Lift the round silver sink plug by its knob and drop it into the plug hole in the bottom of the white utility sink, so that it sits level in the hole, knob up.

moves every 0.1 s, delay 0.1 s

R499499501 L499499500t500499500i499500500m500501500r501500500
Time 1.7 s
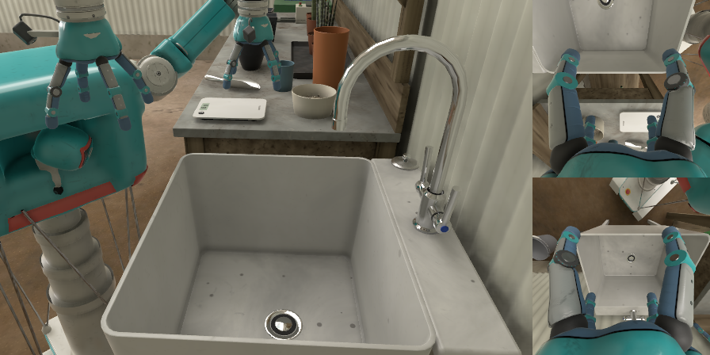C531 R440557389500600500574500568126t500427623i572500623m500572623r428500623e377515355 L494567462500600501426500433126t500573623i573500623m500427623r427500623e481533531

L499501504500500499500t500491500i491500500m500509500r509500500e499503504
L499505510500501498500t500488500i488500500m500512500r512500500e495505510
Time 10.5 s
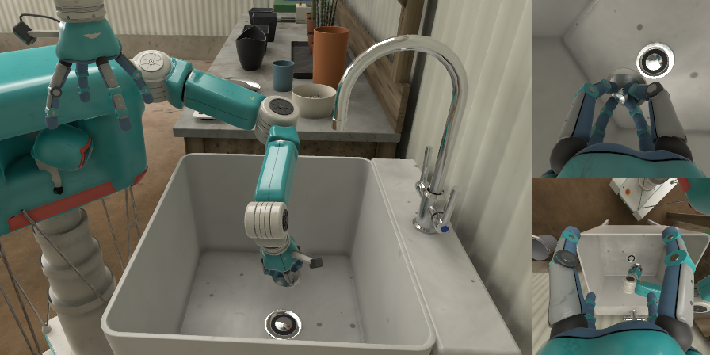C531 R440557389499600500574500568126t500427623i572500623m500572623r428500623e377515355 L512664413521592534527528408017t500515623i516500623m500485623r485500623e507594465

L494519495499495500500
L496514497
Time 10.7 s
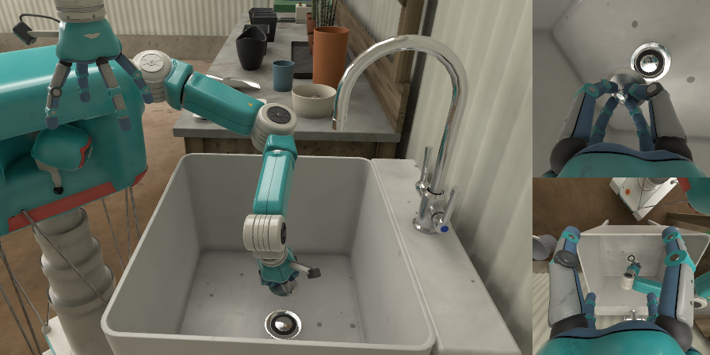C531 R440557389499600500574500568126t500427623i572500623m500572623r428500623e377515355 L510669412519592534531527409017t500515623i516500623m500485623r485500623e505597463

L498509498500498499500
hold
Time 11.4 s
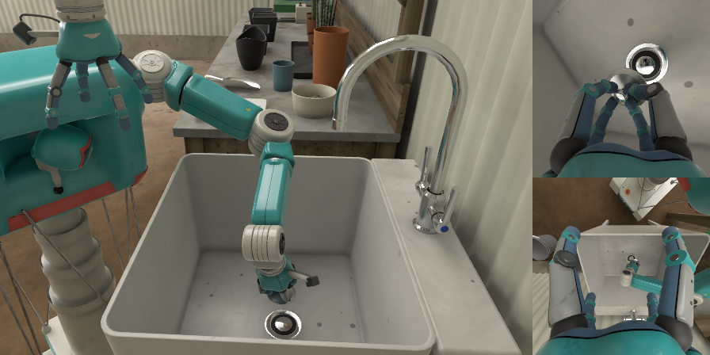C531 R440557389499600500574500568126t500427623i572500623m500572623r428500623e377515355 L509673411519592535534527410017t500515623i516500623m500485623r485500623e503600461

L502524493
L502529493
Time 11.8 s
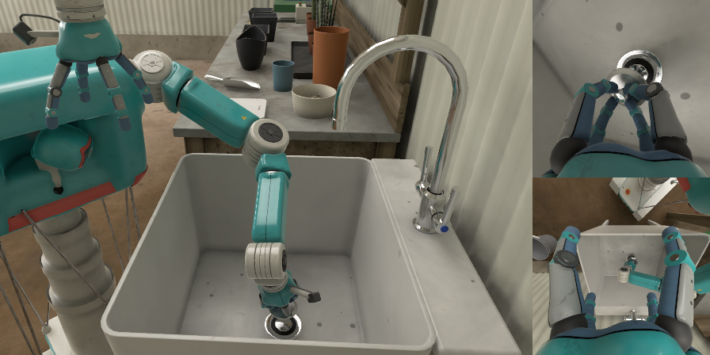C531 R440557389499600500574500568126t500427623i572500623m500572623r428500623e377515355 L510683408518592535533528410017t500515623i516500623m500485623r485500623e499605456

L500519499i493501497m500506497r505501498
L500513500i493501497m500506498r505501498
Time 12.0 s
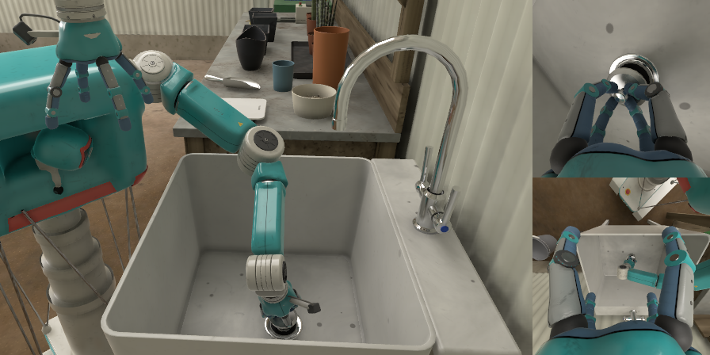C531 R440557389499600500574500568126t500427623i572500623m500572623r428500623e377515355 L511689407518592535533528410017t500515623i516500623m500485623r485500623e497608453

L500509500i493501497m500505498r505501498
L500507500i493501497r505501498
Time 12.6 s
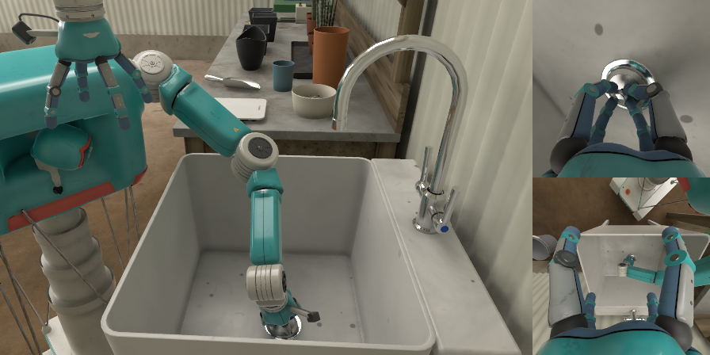C531 R440557389500600500574500568126t500427623i572500623m500572623r428500623e377515355 L511694407519592534534527410016t500514622i516500623m500484623r486500623e494611452

Li491501496
hold
Lt500498500i493500497m500507497r505500498
L499501502t500499500i498500499m500502499r502500500
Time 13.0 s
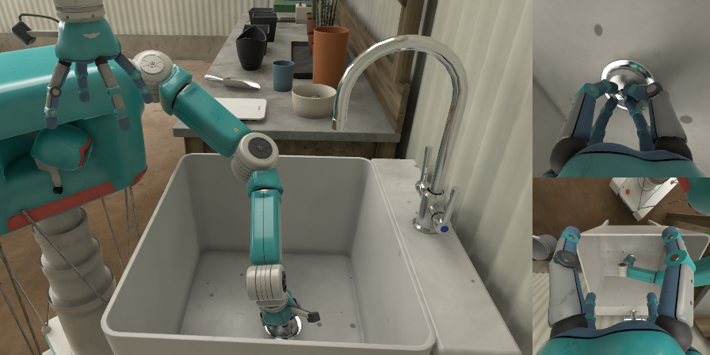C531 R440557389500600500574500568126t500427623i572500623m500572623r428500623e377515355 L511694407519592534534527410016t500513622i515500623m500484623r486500622e494611452

L499499502t500501500i501500500m500499500r499500500
L499498501t500502500i502500500m500498500r498500500
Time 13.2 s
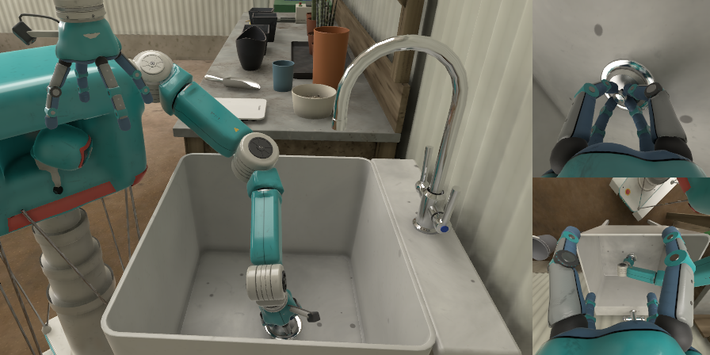C531 R440557389499600500574500568126t500427623i572500623m500572623r428500623e377515355 L511694407519592534533527410017t500514622i516500623m500483623r486500622e494611452

L499497501t500504500i503500500m500497500r496500500
L499492501t500505500i504500500m500496500r495500500
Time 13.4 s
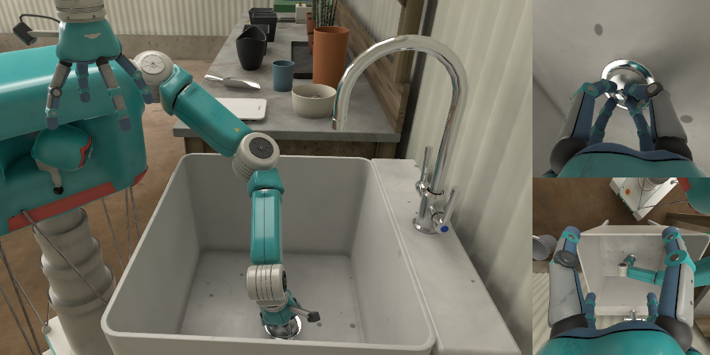C531 R440557389499600500574500568126t500427623i572500623m500572623r428500623e377515355 L511694407519592534534527410019t500515622i517500623m500482623r484500622e494611452

L499486500t500515501i512500500m500488500r486500501
L499479498t500514501r488500501
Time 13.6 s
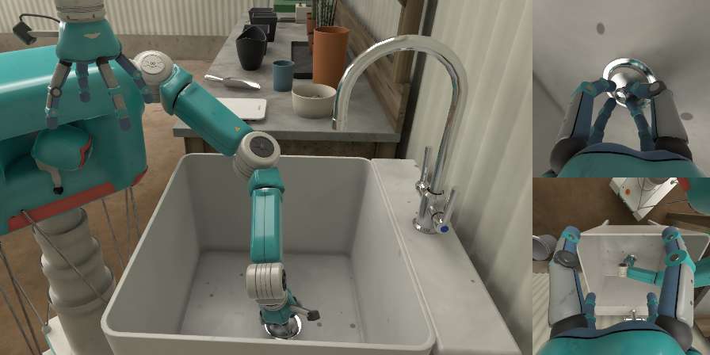C531 R440557389499600500574500568126t500427623i572500623m500572623r428500623e377515355 L511693407519592535534527410025t500518622i519500623m500480623r482500622e495610452

L498472497t500509501
L497465496
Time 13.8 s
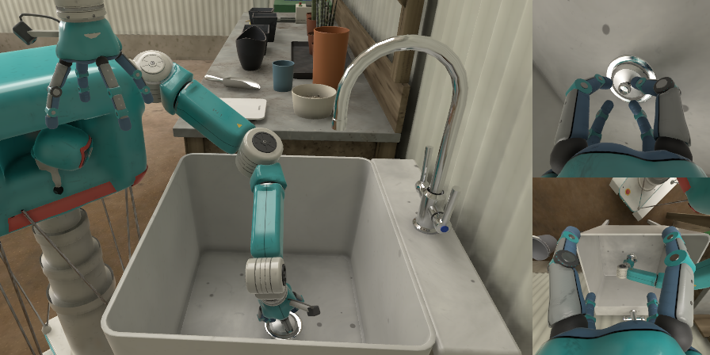C531 R440557389499600500574500568126t500427623i572500623m500572623r428500623e377515355 L511688406519592535533527410043t500529623i527500623m500473623r473500623e496608453

L496460494
L495462493
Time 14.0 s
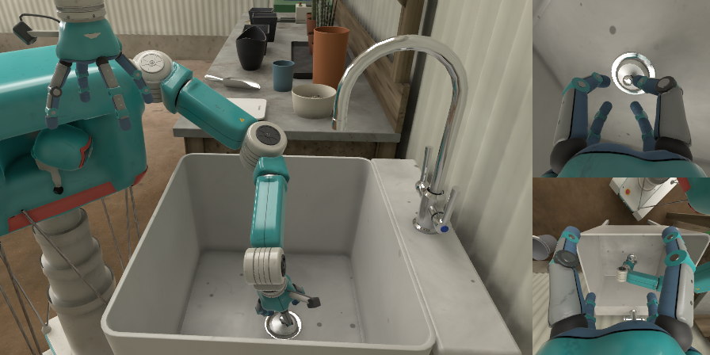C531 R440557389499600500574500568126t500427623i572500623m500572623r428500623e377515355 L510680405519592534533527410046t500530623i529500623m500471623r471500623e499605454

L496466493
L496472494
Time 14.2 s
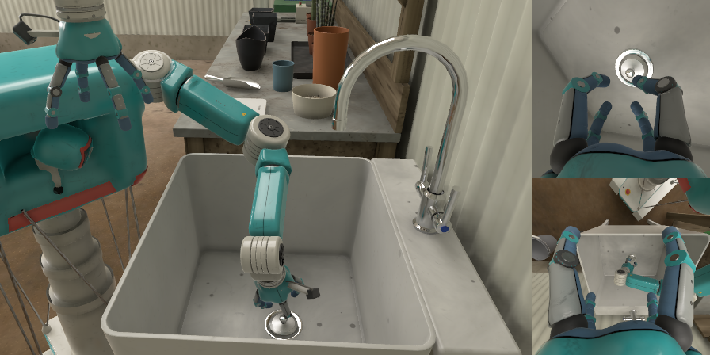C531 R440557389499600500574500568126t500427623i572500623m500572623r428500623e377515355 L509672403519592535533527410046t500530623i529500623m500470623r471500623e501601454

L497477495
L497483496
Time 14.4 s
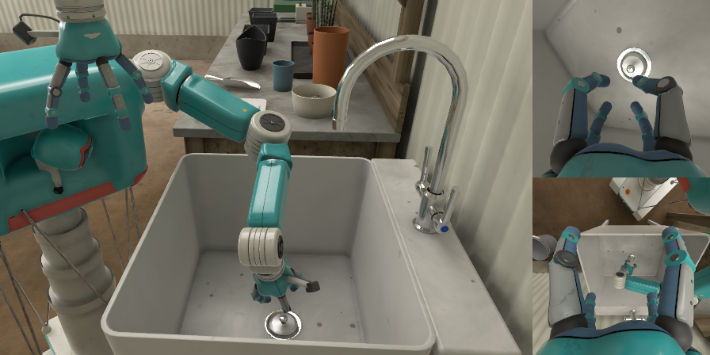C531 R440557389499600500574500568126t500427623i572500623m500572623r428500623e377515355 L508667402519592535533527410046t500530623i529500623m500470623r471500623e501598453

L498488498
L499493499
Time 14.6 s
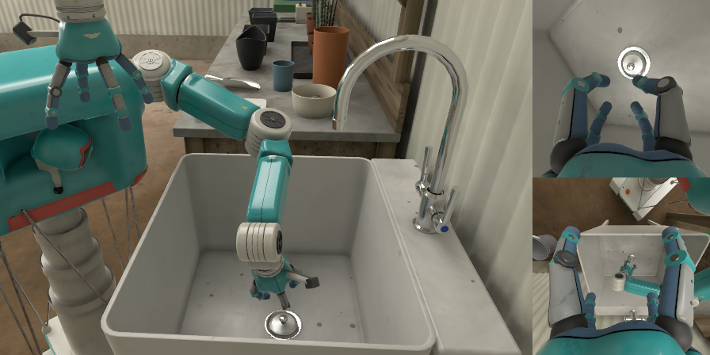C531 R440557389499600500574500568126t500427623i572500623m500572623r428500623e377515355 L508664401519592535533527410046t500530623i529500623m500470623r471500623e502596453

hold
hold
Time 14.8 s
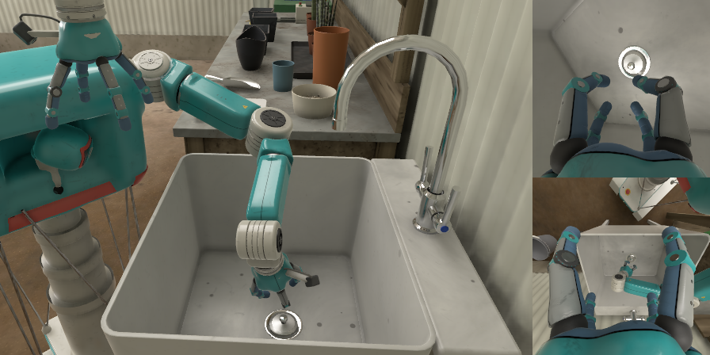C531 R440557389499600500574500568126t500427623i572500623m500572623r428500623e377515355 L508663401519592535534527410046t500530623i529500623m500470623r471500623e502595453

hold
hold
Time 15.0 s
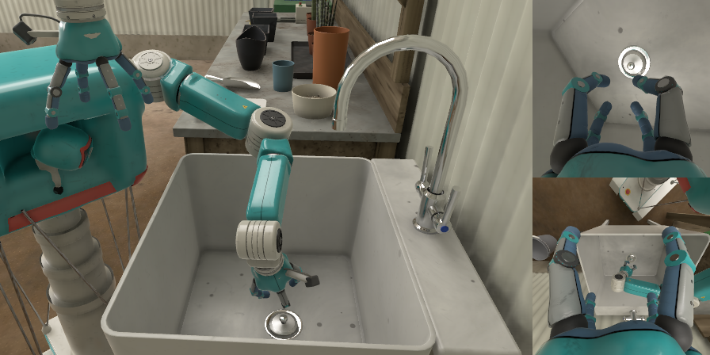C531 R440557389499600500574500568126t500427623i572500623m500572623r428500623e377515355 L508663401519592535534527410046t500530623i529500623m500470623r471500623e502595452

hold
hold
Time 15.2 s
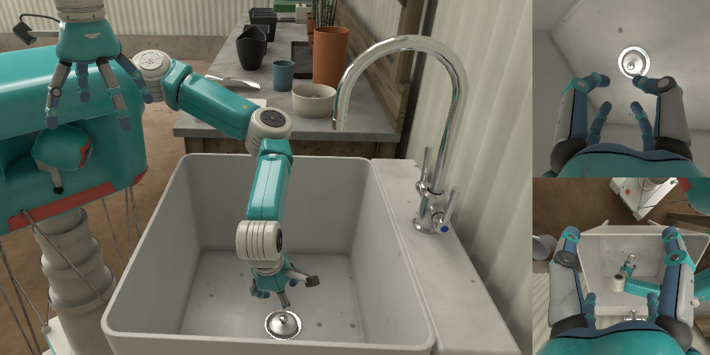C531 R440557389499600500574500568126t500427623i572500623m500572623r428500623e377515355 L508663401519592535534527410046t500530623i529500623m500470623r471500623e502595452

hold
hold
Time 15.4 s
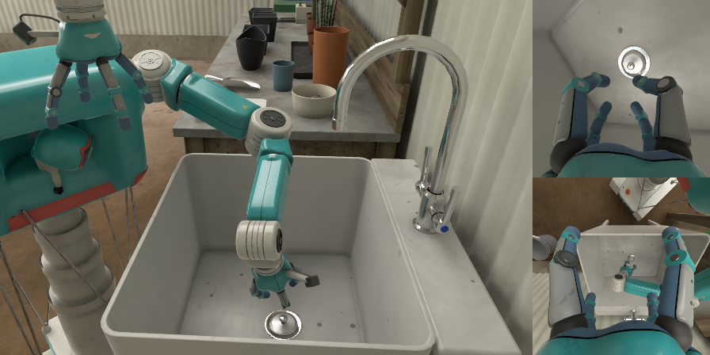C531 R440557389499600500574500568126t500427623i572500623m500572623r428500623e377515355 L508663401519592535534527410046t500530623i529500623m500470623r471500623e502595452

hold
hold
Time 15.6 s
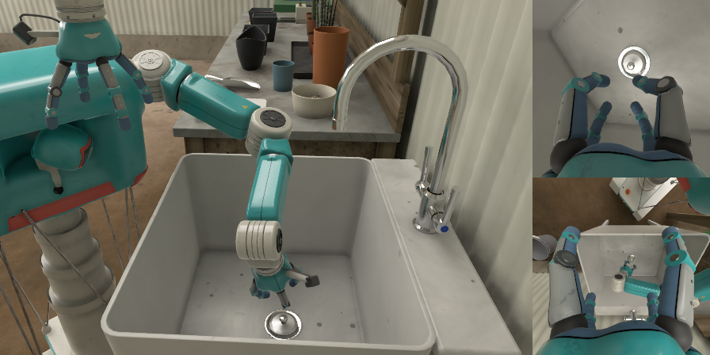C531 R440557389499600500574500568126t500427623i572500623m500572623r428500623e377515355 L508663401519592535533527410046t500530623i529500623m500470623r471500623e502595452

done
